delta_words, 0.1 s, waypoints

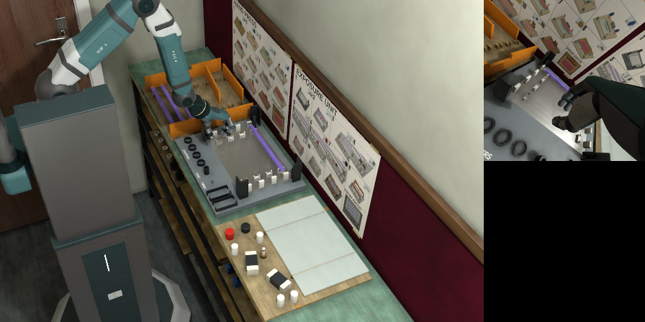R -79 1266 1488, 0 100 0, 92 0 40, 23, tips 15 27 125, 22 66 125, 4 66 125. Base. Camera 2225, 0 68 73, 100 0 0

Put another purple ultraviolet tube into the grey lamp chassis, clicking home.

R down 1 away 2 tipnear 1 close 1t500501500i500499500m500499500 B565500500
